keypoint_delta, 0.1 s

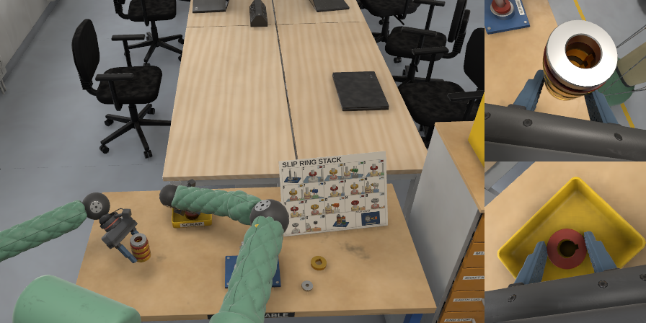R -245 1452 1404, 25 84 48, 89 0 -46, 54. L -375 1276 1040, 61 72 -34, -48 0 -88, 56. Base. Camera 1490, -2 65 76, 100 3 0

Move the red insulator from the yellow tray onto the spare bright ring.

R501488500503500497495500501 L499498500508499512495499488 B500500500
